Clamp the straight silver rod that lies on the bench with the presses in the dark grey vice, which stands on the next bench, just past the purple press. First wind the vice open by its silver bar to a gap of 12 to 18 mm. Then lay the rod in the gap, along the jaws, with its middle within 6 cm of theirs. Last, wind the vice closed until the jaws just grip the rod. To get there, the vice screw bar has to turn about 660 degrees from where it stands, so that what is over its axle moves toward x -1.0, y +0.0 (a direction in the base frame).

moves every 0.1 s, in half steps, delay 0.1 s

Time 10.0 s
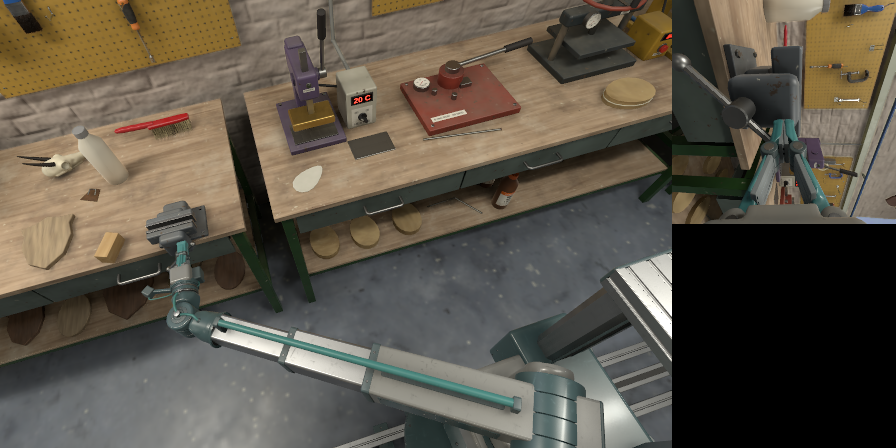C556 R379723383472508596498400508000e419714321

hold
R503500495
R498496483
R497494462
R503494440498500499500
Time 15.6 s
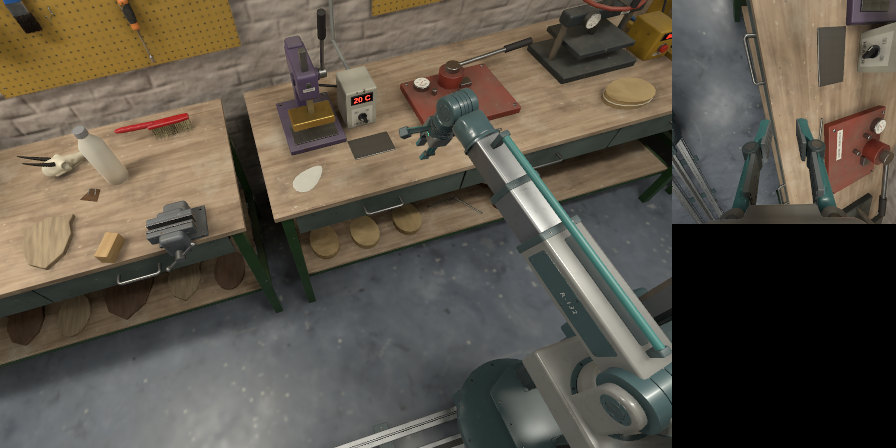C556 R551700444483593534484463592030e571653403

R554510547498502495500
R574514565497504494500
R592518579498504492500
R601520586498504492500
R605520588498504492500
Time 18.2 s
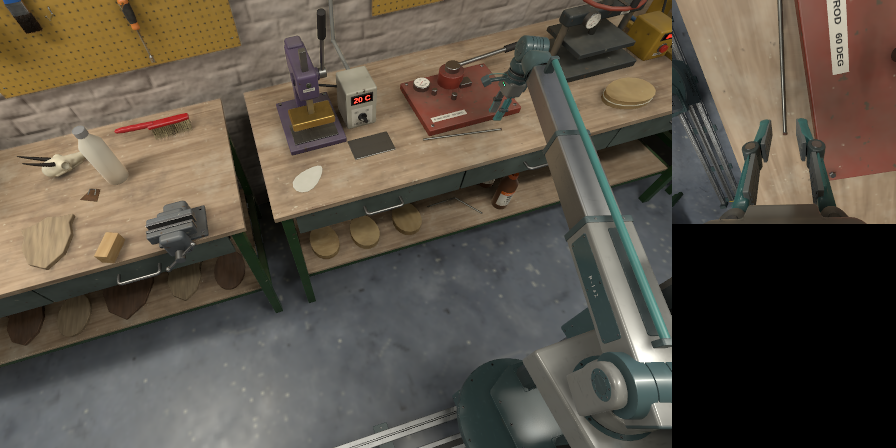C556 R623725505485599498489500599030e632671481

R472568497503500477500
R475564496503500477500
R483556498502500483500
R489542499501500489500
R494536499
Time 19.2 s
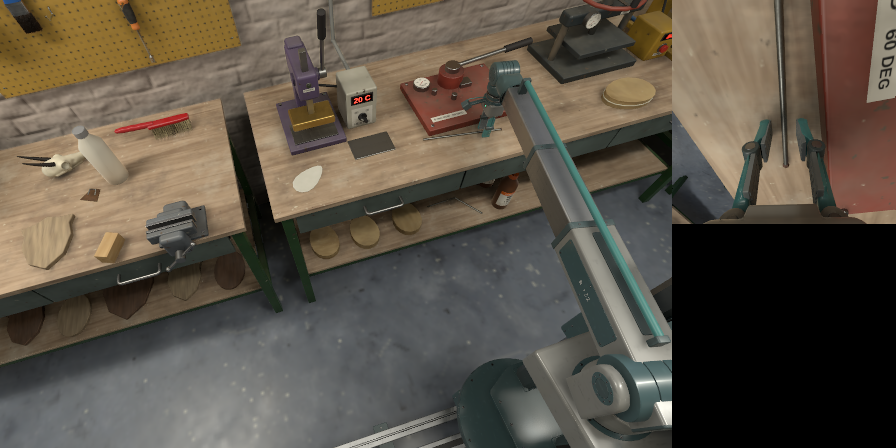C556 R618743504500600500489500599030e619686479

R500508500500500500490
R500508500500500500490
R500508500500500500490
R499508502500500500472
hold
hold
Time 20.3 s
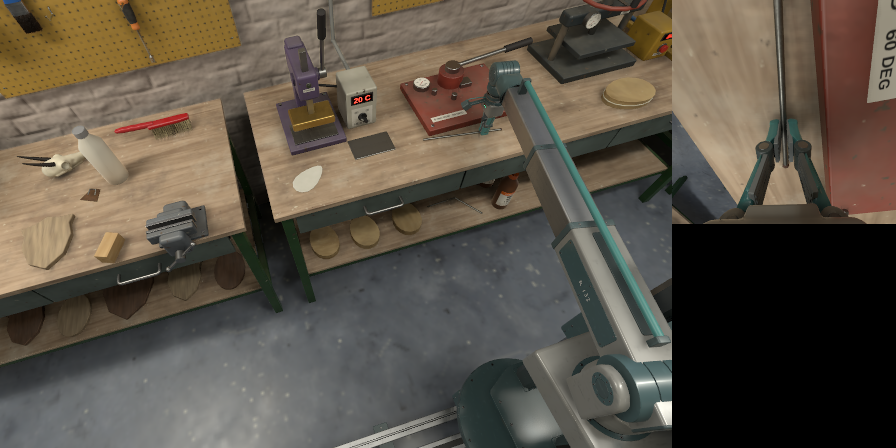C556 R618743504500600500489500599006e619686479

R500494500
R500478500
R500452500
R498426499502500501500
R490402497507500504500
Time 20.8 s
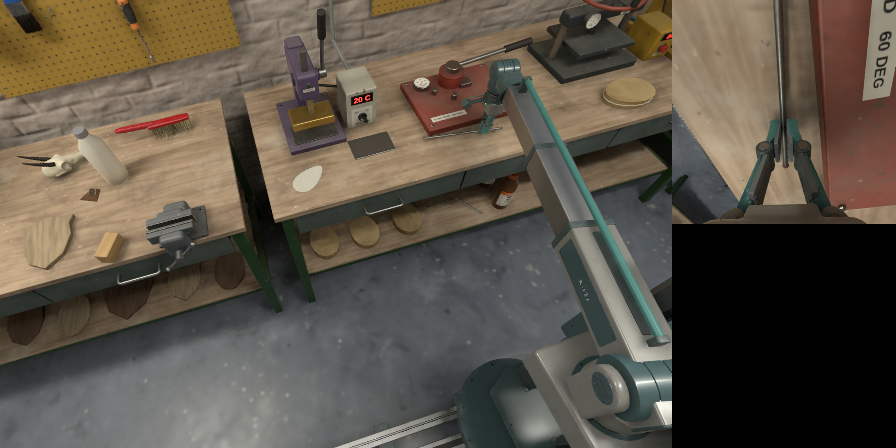C556 R618740504500600500489500599006e619683479

R476390489513498505500
R450390475517498507500
R425402462520496506500
R400426453520496506500
R384448445520496506500
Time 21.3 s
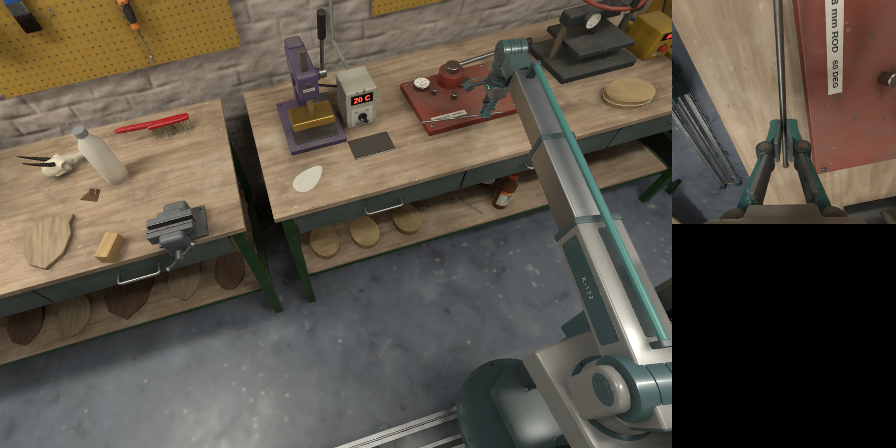C556 R611719501497600509488491599006e615665471

R375466440520496506500
R374474439520496506500
R377478441519496508500
R385482443519498508500
R399484451517498507500
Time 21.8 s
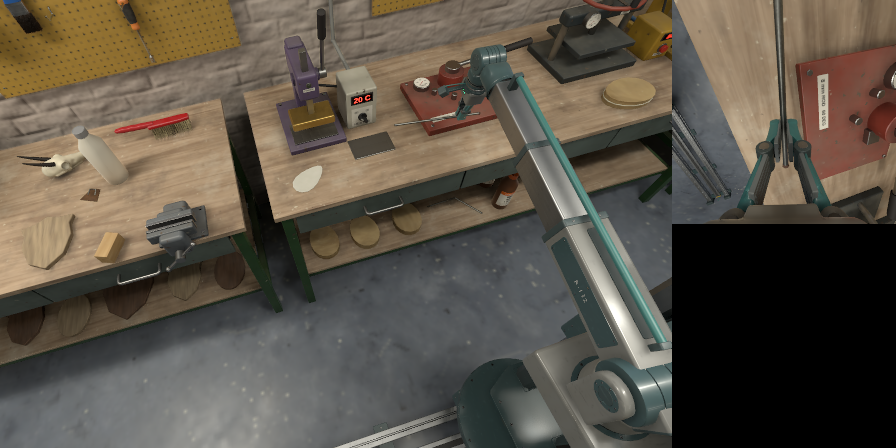C556 R586711489494597523485477596006e595659452

R415486459513498505500
R436488471510498503500
R455492478507498504500
R474494486
hold
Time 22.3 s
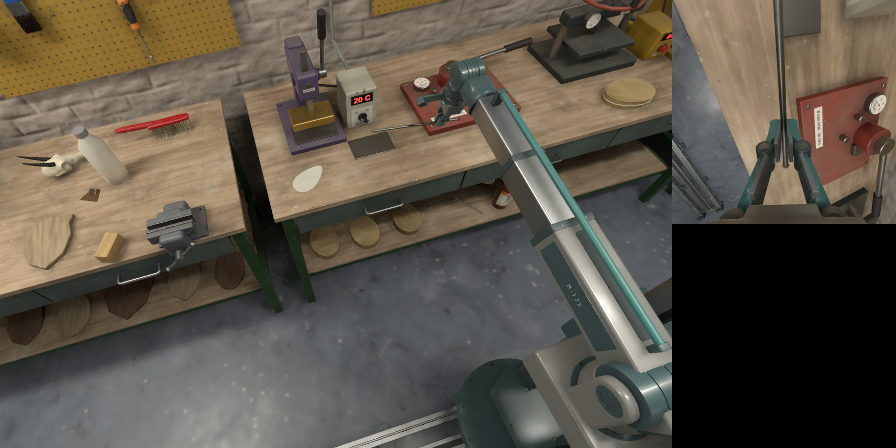C556 R569708481490594532485467593006e582659439

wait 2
R500500500
hold
B504500500
B516499500
B531499500
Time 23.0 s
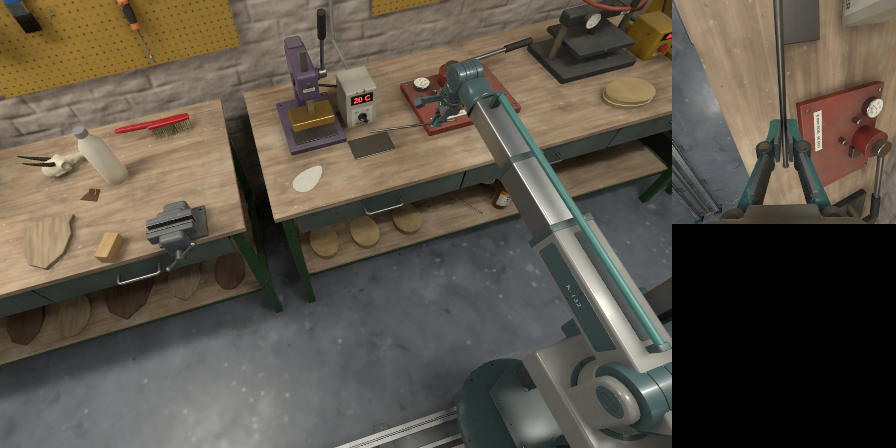C556 R567708480489594532485466593006e580659438

B544500500
B552499500
B554499500
B551500500
B542499500
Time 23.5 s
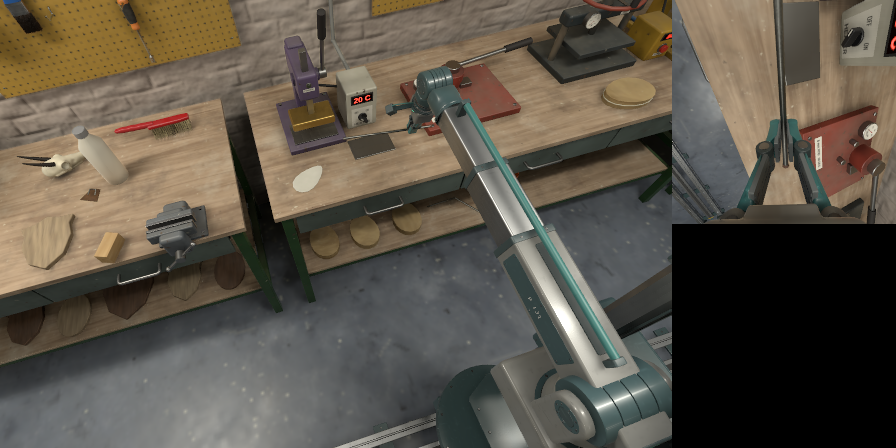C556 R544708474490594532485466593006e558659432

B529499500
B513500500
hold
hold
hold
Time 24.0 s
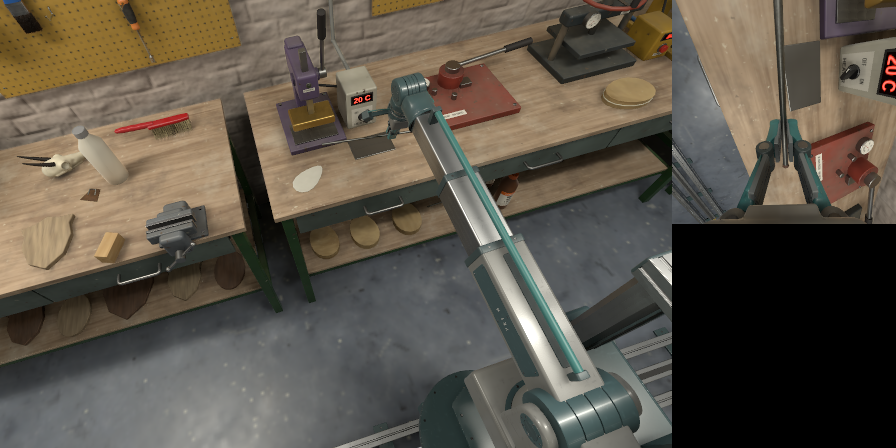C556 R531708470490594532485466593006e545659428

hold
hold
hold
R483498493
R463498485499498502500
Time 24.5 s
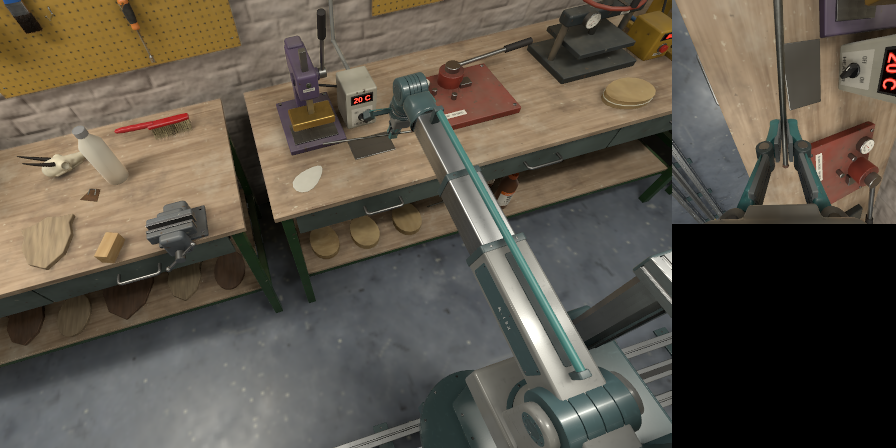C556 R532708470490594532485466593006e545659428

R433496473498498504500
R407494462498496504500
R387492453499496506500
R378492448499496506500
R372494447499496506500
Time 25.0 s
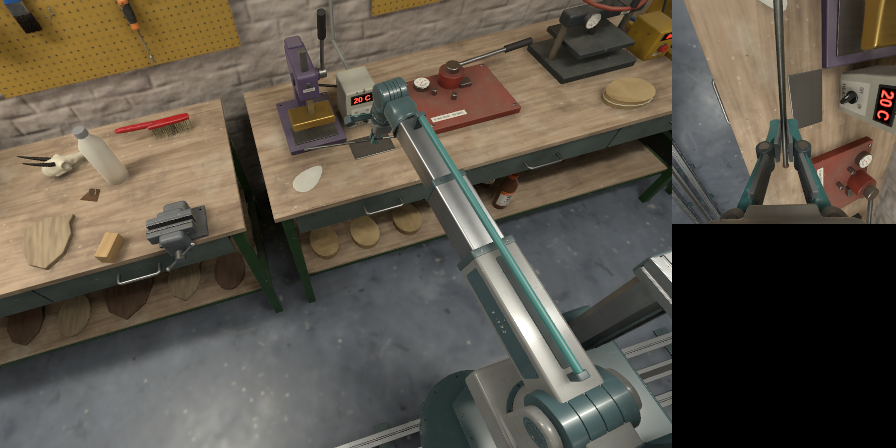C556 R515707463487594531484467593006e534658424

R372494447499496506500
R370494446497496505500
R371492445497494505500
R371494445497494505500
R371494445498494508500
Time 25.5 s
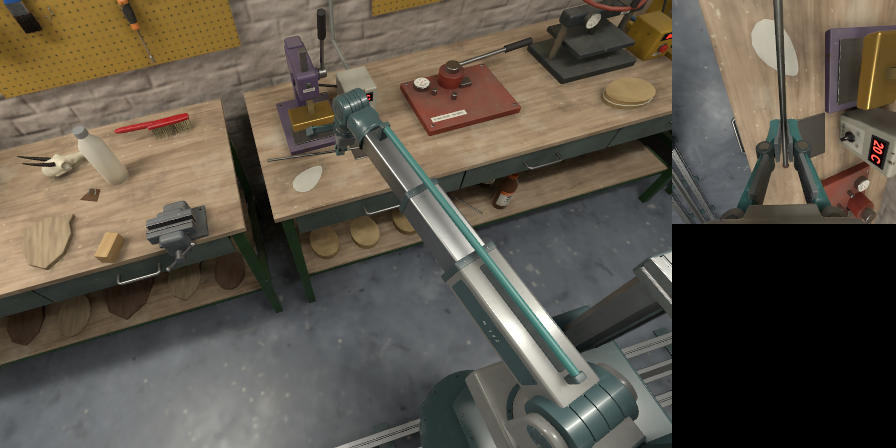C556 R488706452483594530482467593006e513657415

R371494445498496508500
R372494443498496508500
R372496443497496505500
R372496443495496504500
R373496441494496503500
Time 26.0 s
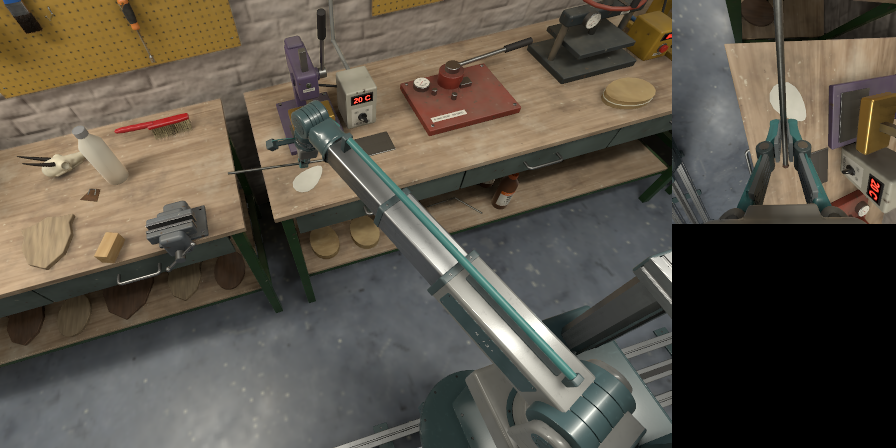C556 R464705442479594528481468593006e491656406

R374498439492496502500
R375498437493496501500
R375500437491496500500
R375500437491496500500
R376502436491496500500
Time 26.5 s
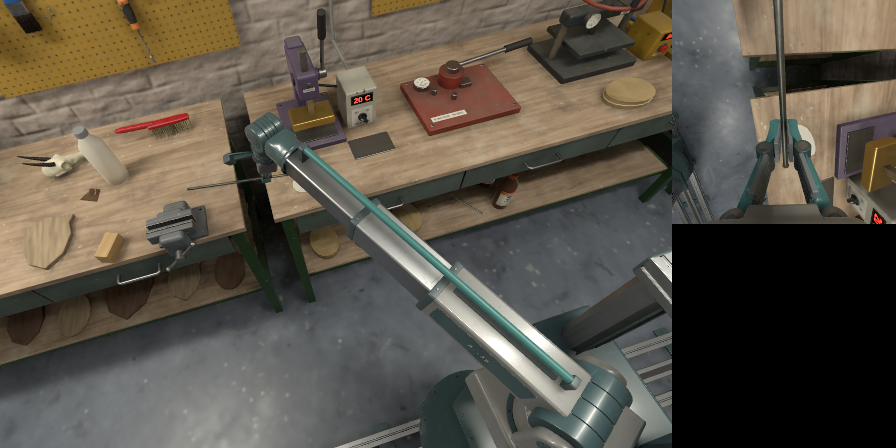C556 R435704428478595522478473594006e468655398

R377506437488496496500
R377508437487496491500
R375512440482498483500
R376516443477498474500
R381520447477498472500
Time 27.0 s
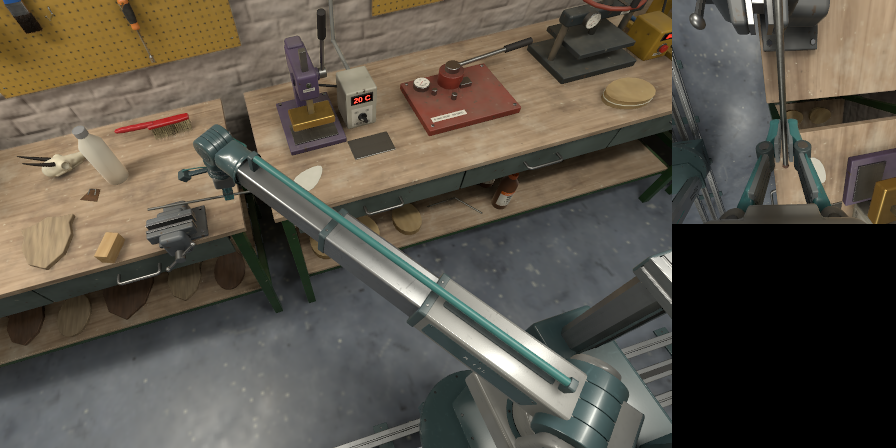C556 R409706415484598513475483595006e441655392

R389522454477498472500
R411520464484500480500
R435516474490500488500
R463508485
R481502492
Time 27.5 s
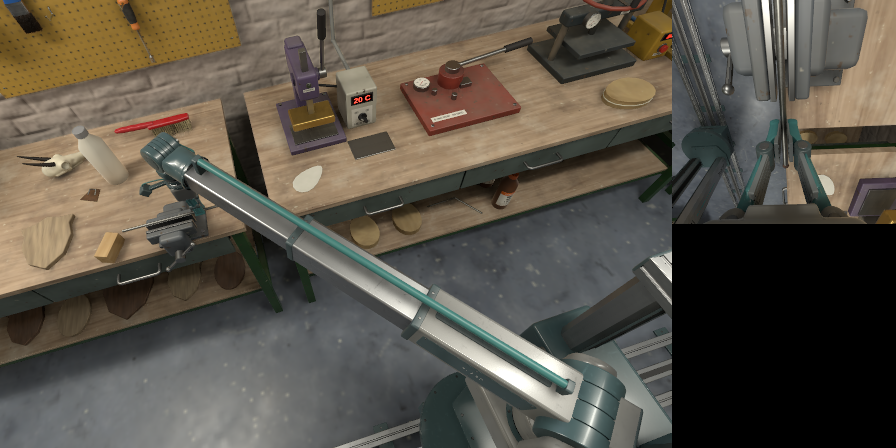C556 R390710407500600501473499596006e411657393

R494500499499500502500
hold
hold
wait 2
R500510500
R500524500
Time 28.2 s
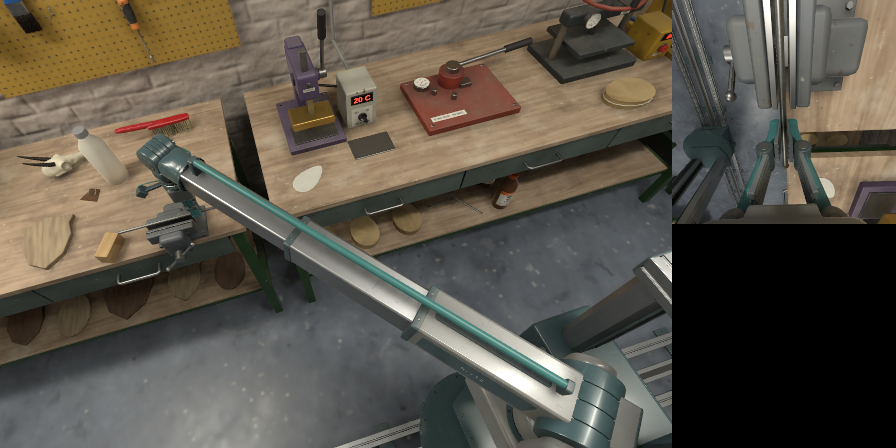C556 R388711406500600500472500596006e409657393

R499536502
R499542502
R502548501
R502552501
R501548498
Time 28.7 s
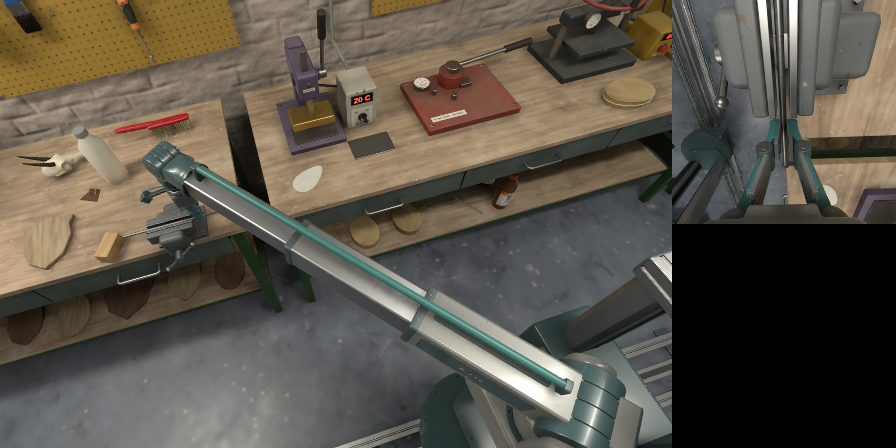C556 R388718406500600500472500596006e409663393

R502542496
R501534494
R501528494
R500518496
hold
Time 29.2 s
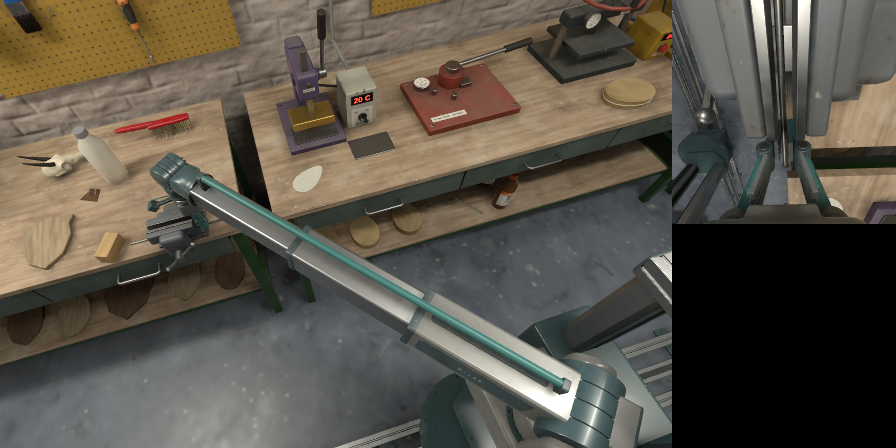C556 R388726406500600500472500596006e409671392

hold
hold
R500502500499500497520
hold
hold
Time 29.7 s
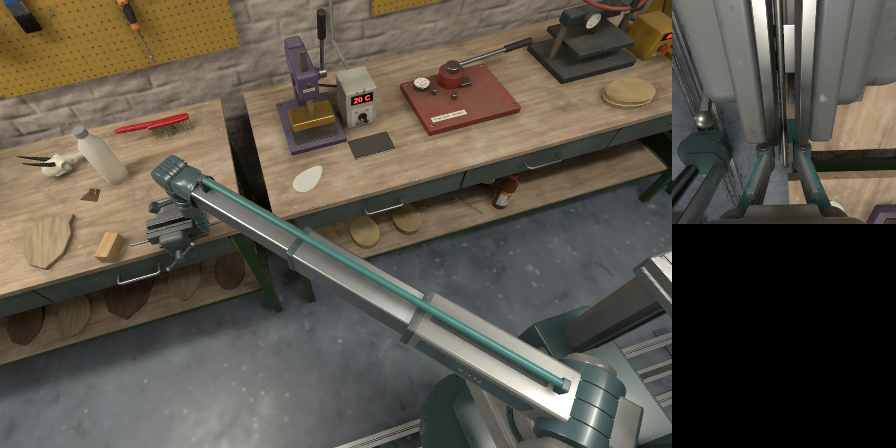C556 R388727405500600500473500596006e410672392

R500502500500500500500
hold
hold
R502490501
R505474503
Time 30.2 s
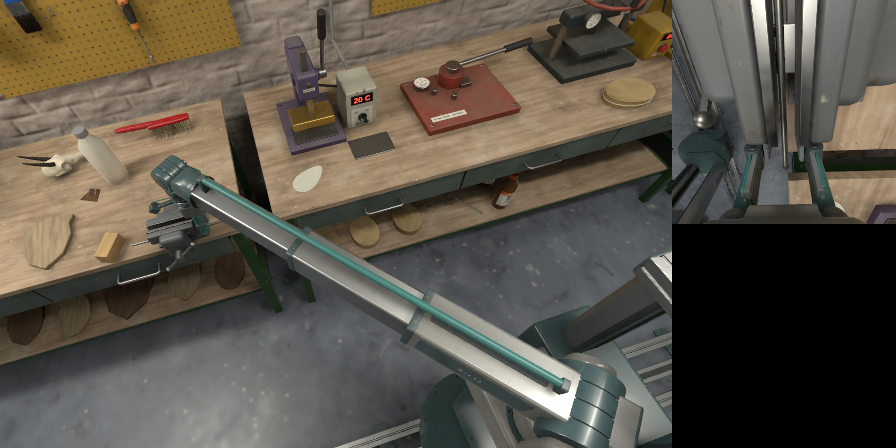C556 R388728405500600500473500596026e409672392

R509464500508500502500
R510464498520500506500
R513472493532500508500
R516482486540500510500
R518492480544500512500
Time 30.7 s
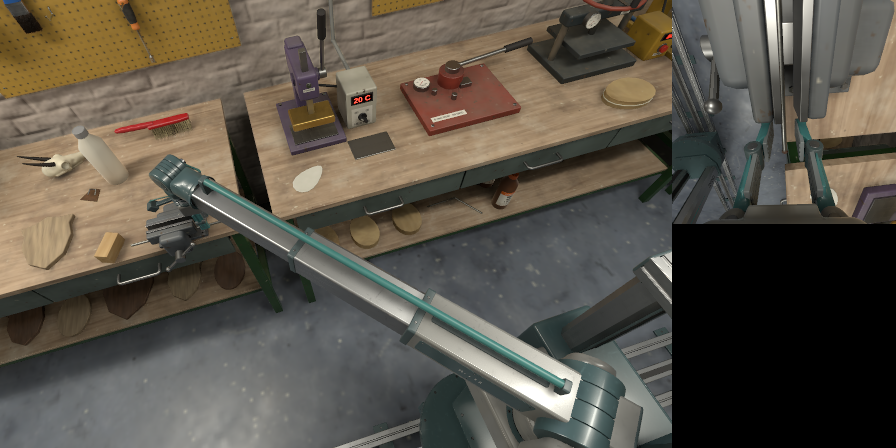C556 R390721405497599511473488596026e412667387

R518498475545500513500
R518502475547500514474
R516504474547500514500
R516506474547500514500
R514508474547500514500
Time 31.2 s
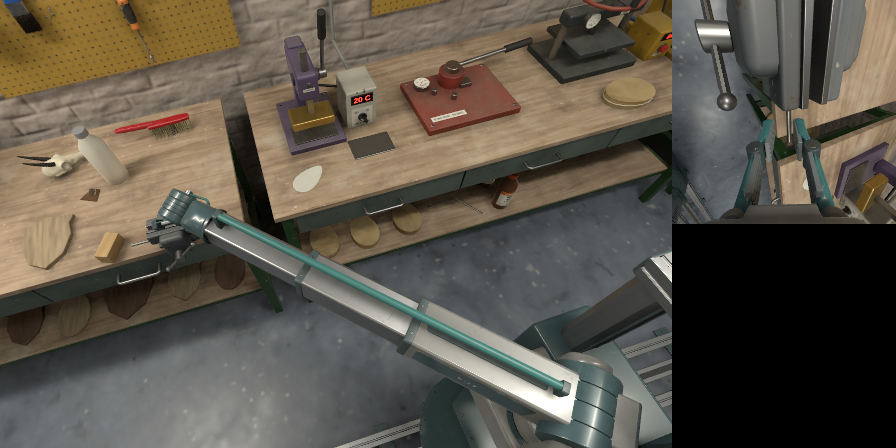C556 R394721400488590543476456586018e422671366

R512510473545500513500
R511512474545500513500
R510514473545500513500
R509516475547500514500
R507520474547500514500
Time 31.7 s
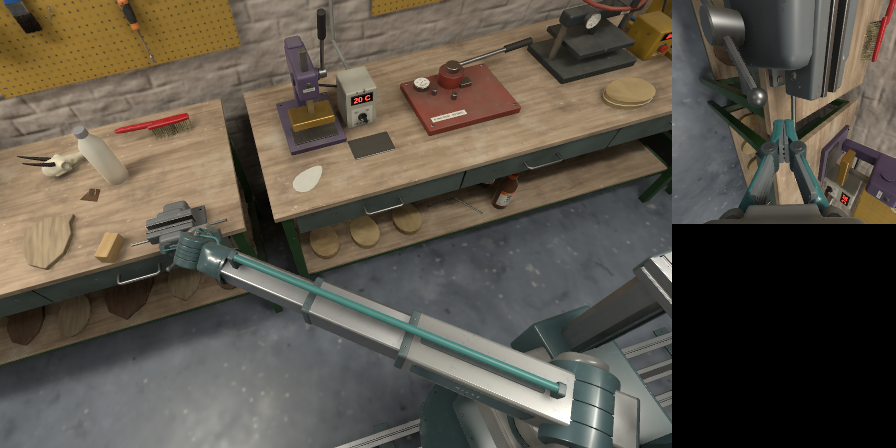C556 R396724395481569569481428567000e430683347

R505520478547500514500
R503522477545500513500
R502522479546500511500
R498522478546498511500
R495522479547498514500
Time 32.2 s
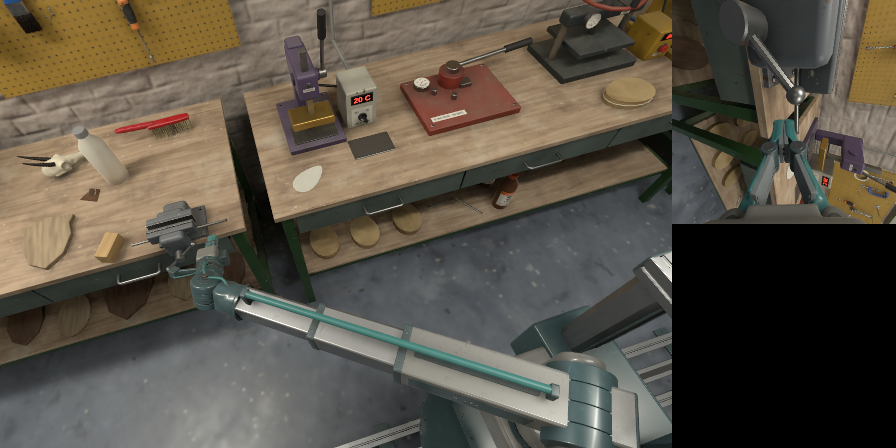C556 R397728390476541588489409539000e434701333

R492520482545500513500
R487518482542500511500
R476516485534500509500
R464516487
R453514491510500503500
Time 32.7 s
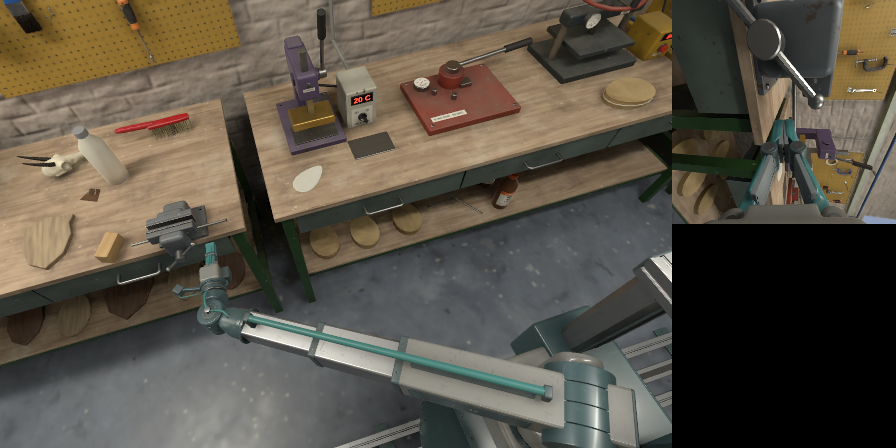C556 R395732387473512596497401511000e434719325

R449512493
R458506498502500501500
hold
hold
R498500499
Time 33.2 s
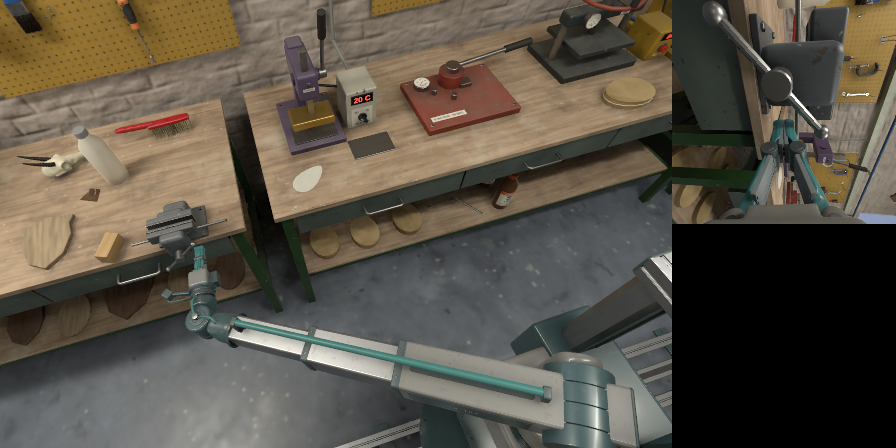C556 R387734386473509596498400508000e425724324

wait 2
R496484500
R491468500
R480450496
R466444491
R440440484
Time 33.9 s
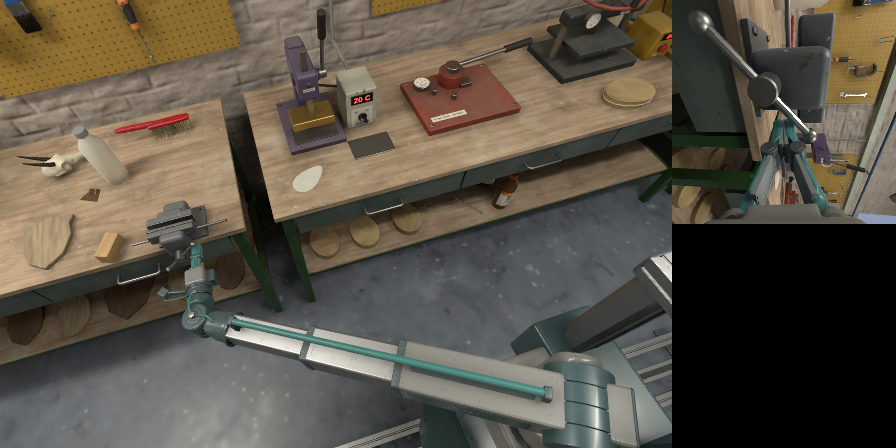C556 R385730385473509596498400509000e424720324

R418440479
R402462475
R393496470
R397532472
R405562474
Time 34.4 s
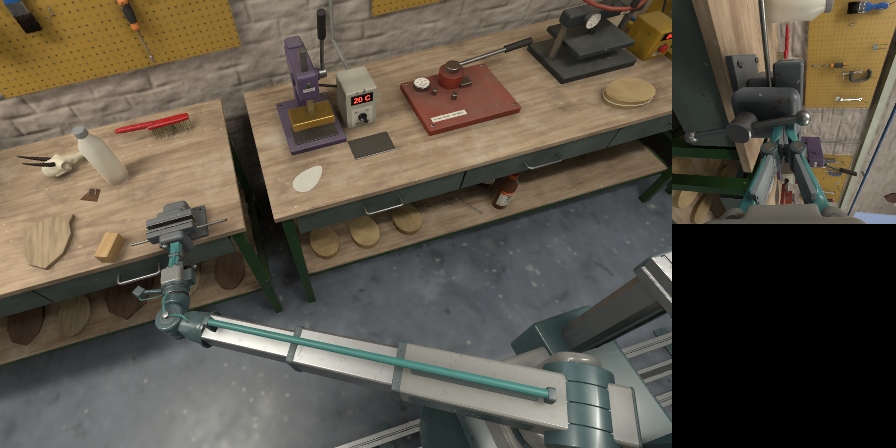C556 R373723382475509596497400509000e411714321

R427590479
R455610487
R496614498
R528610508
R559600518
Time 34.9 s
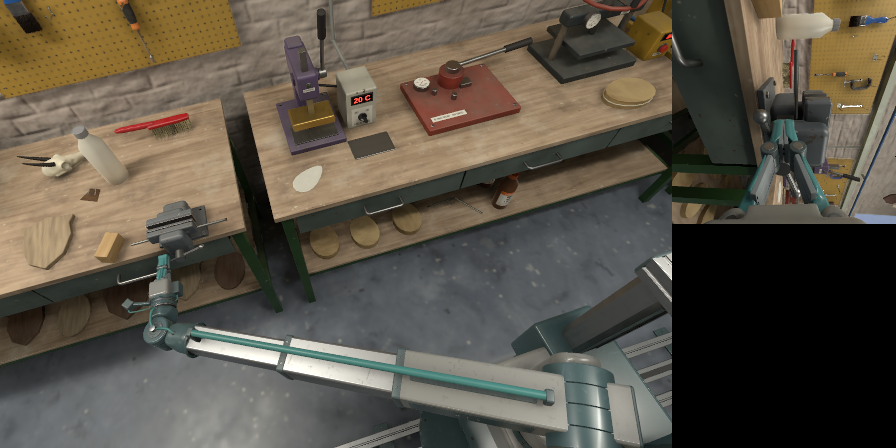C556 R362735379474507596498400506000e400727319

R584580525
R601528532
R606490532
R599458531
R590430528
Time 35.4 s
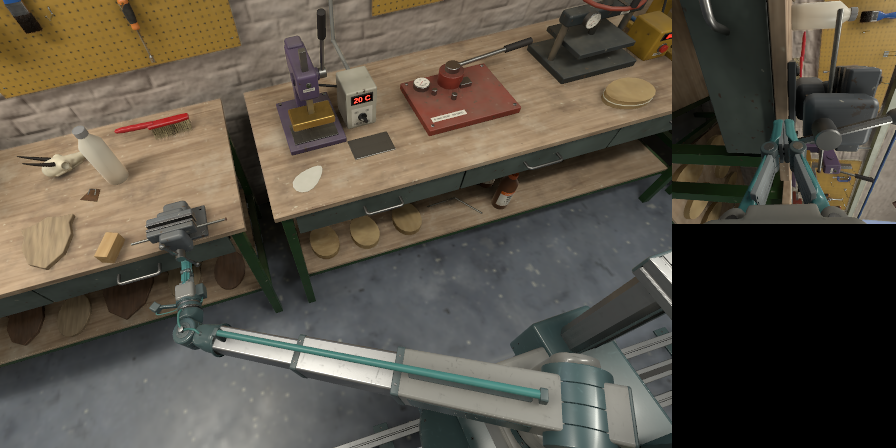C556 R374747383471508595497400507000e414736322

R559402521
R526390511
R486394501
R458396493
R431414486
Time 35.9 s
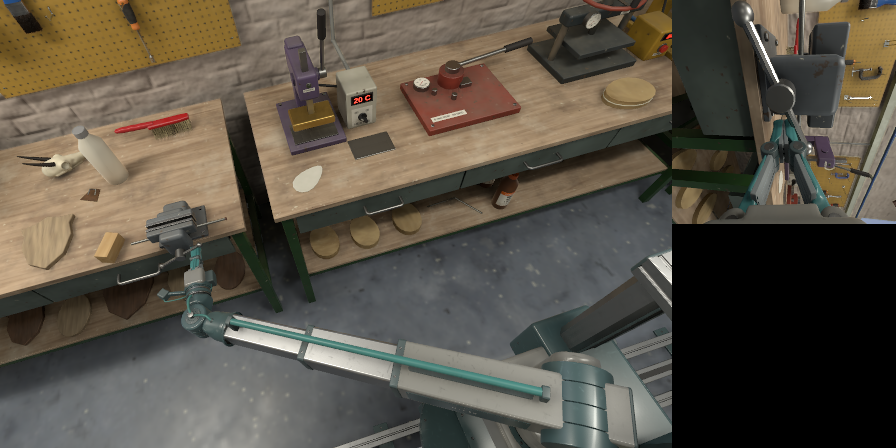C556 R383733386472511596496401510000e423721324

R406442477
R395494471
R395520471
R409536474
R425546478
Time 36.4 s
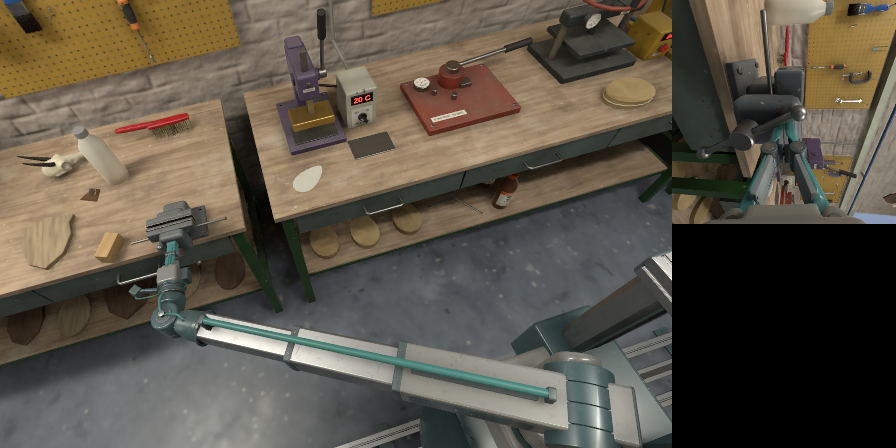C556 R370723383475509596497400509000e408715322

R453540486
R475526491
hold
hold
hold
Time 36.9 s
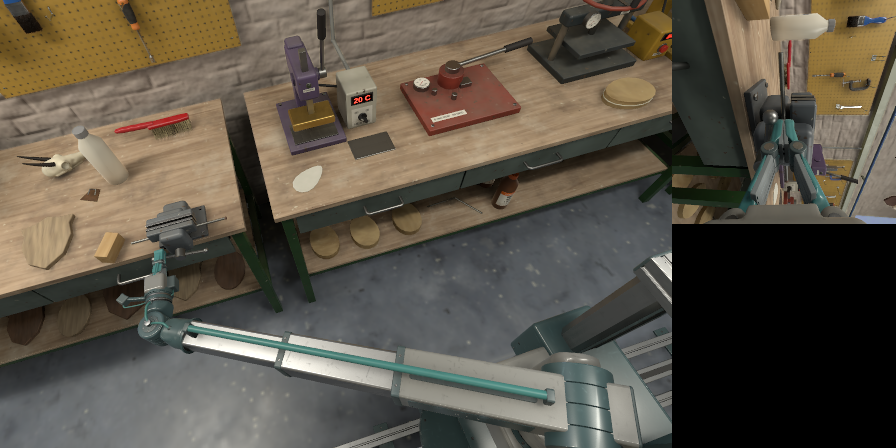C556 R361728381474508596498400508000e400720320

hold
hold
hold
R504498488
R511490479496498498500
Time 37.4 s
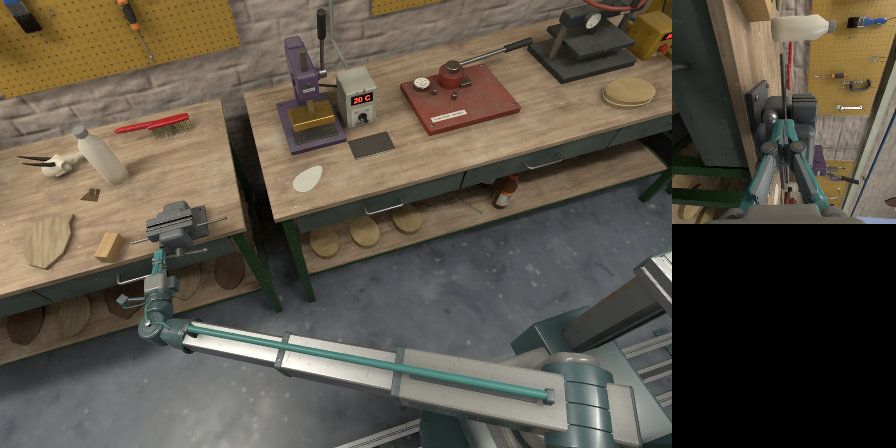C556 R361729380473508596498400508000e400720320

R511480476487498495500
R505472482476500494522
R489468492464500490500
R474466497456500488500
R467464503453500486500
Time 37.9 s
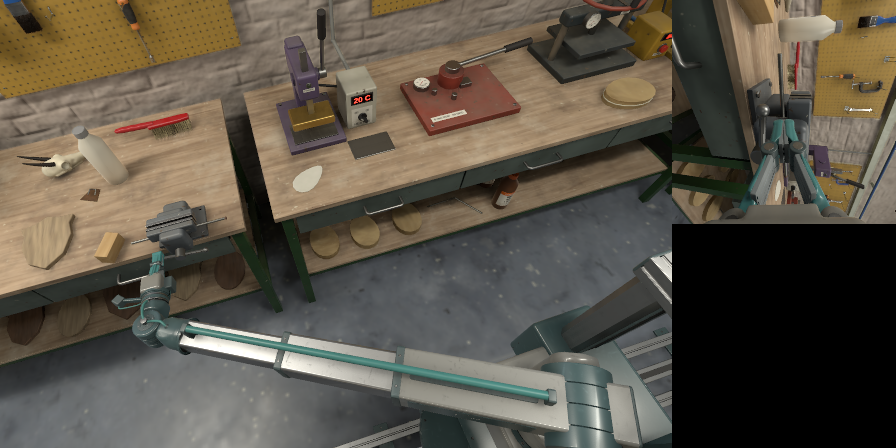C556 R361725377473520594495402519000e401710318

R462464507453500486500
R459468512453500486500
R458478519453500486500
R462500532460500490500
R467524548468500492500
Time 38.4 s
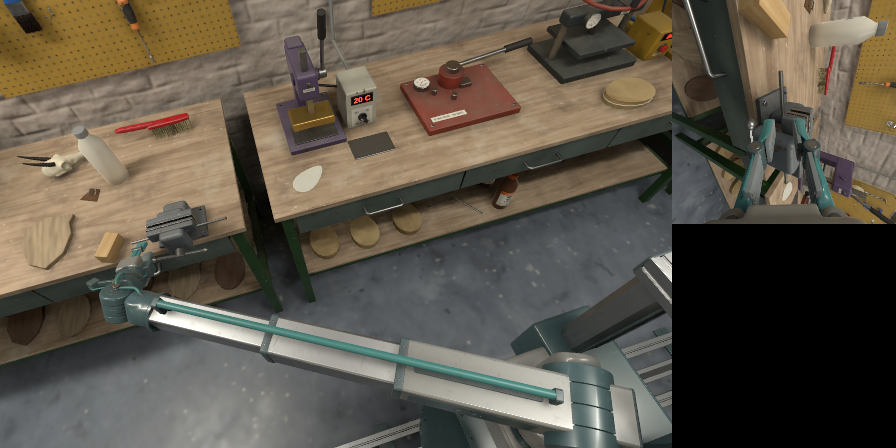C556 R354718379477552582485415550022e391688326

R473546563
R477556569
R480556567
R484552560
R485544549
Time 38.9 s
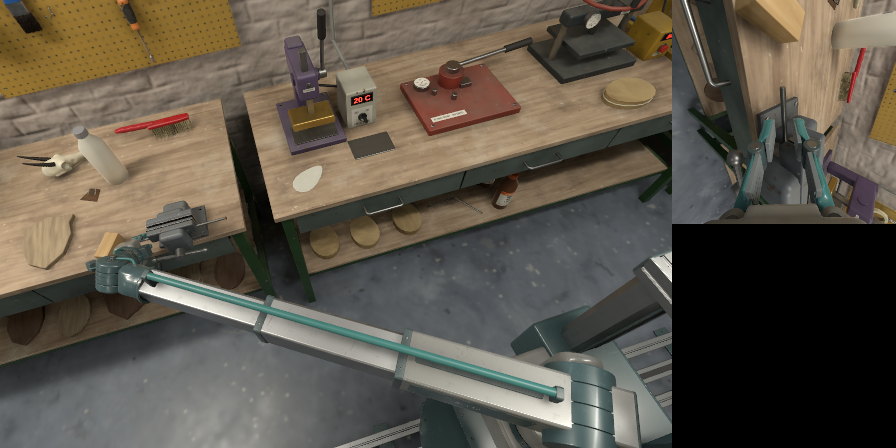C556 R348725390479564574483423562022e383689341

R489534542
R492522528
hold
hold
hold
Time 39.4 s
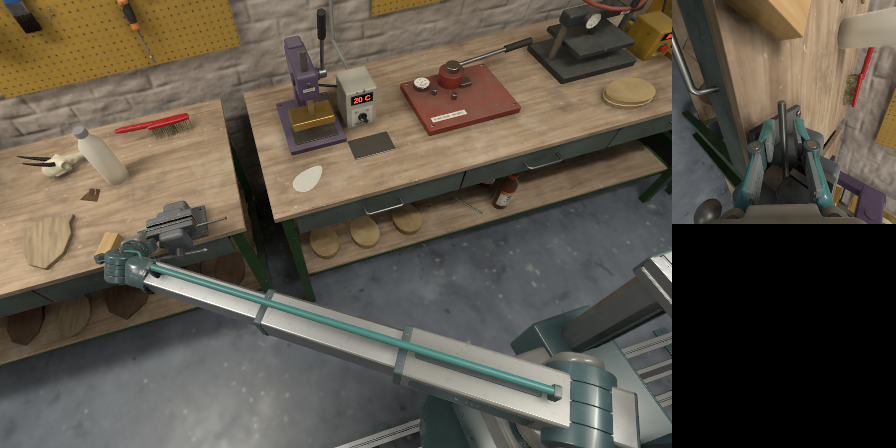C556 R346733399479564574483423562022e381695348

R500500500498500499478
hold
R500500500
hold
hold
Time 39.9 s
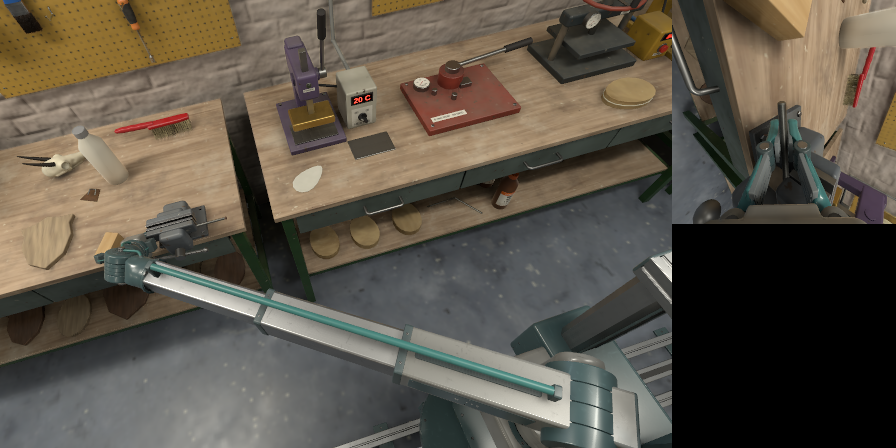C556 R346733399480565574482424562006e381695349

hold
R500500500502500501500
R500498500504500502500
R500494500508500502500
R500488500513500505500
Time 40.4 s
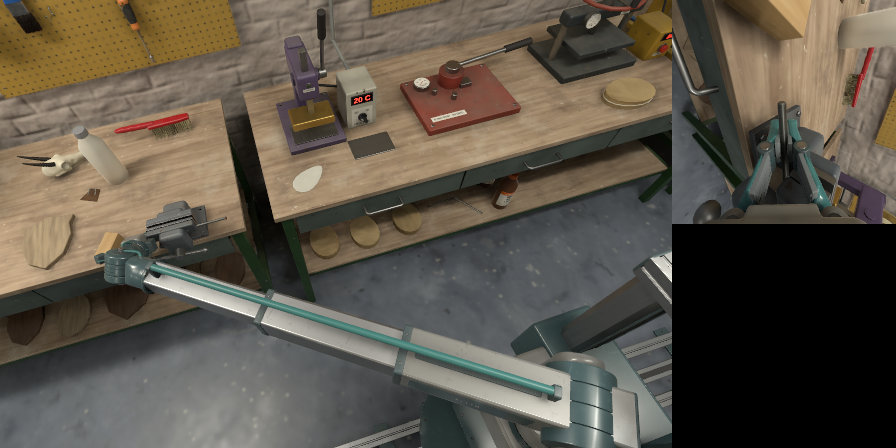C556 R346733399479564574483423561005e381695348

R499484502520500506500
R499478502526498507500
R499474502530500507500
R501470503534500509500
R499468502537500511500
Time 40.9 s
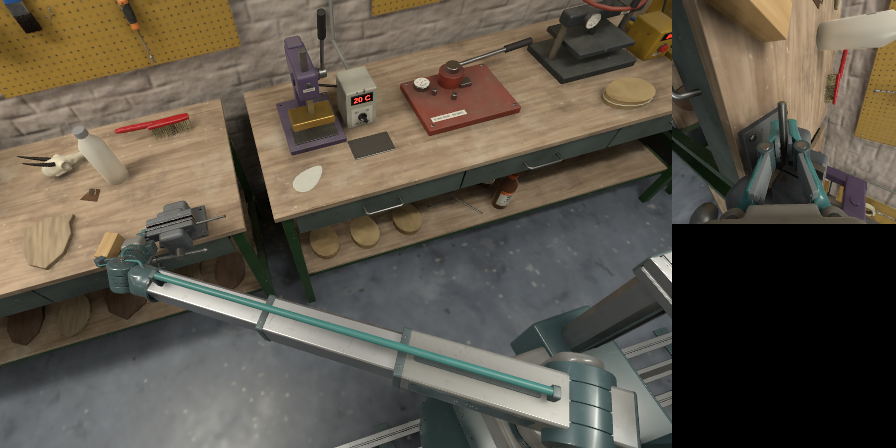C556 R346729399476550583486413548005e383699344

R499470502540500510500
R499474502540500510500
R500482500538500509500
R500486500536500510500
R500494500529500509500
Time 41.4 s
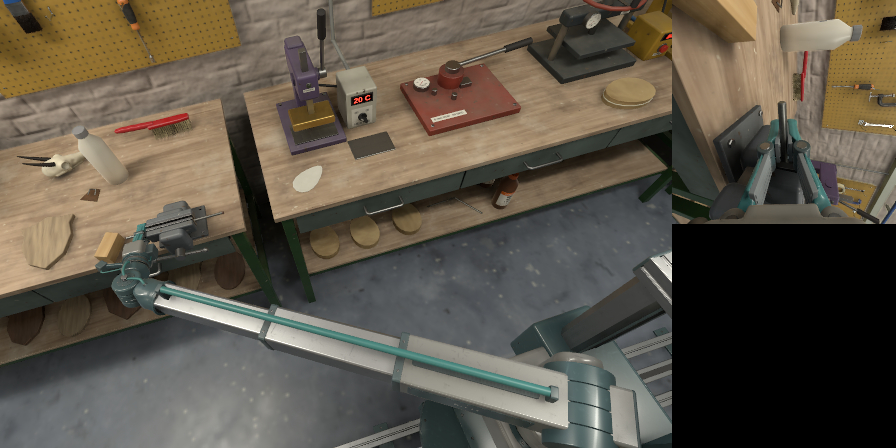C556 R345724400474526593493404525005e384707339

R498500499524500506500
R498508499516500504500
R500514500512500502500
R501518498508500502500
R501522498510500503500
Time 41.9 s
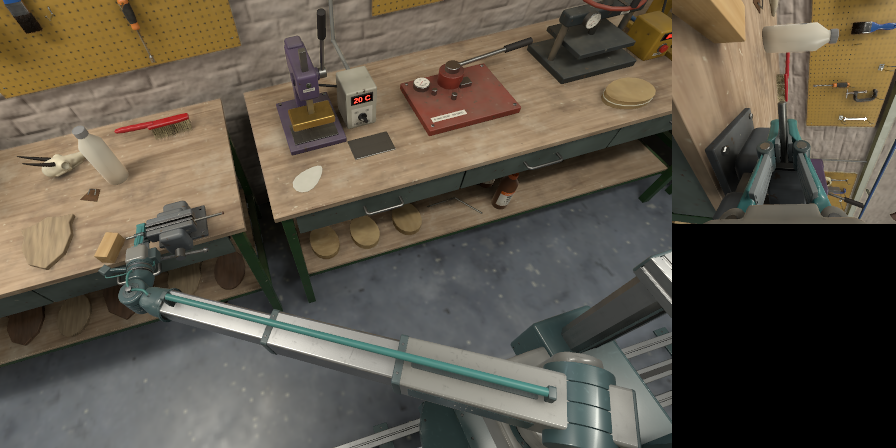C556 R345724400473510596497400509005e384715338

R503520499513500505500
R503516499518500505500
R503510499518500505500
R503506499516500504500
hold
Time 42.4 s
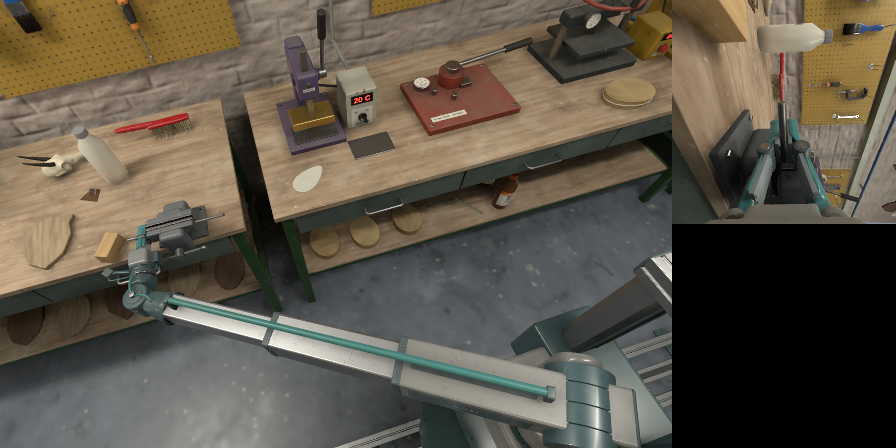C556 R345726400473502596499400502005e384720338

hold
hold
hold
hold
R500506500490500497500
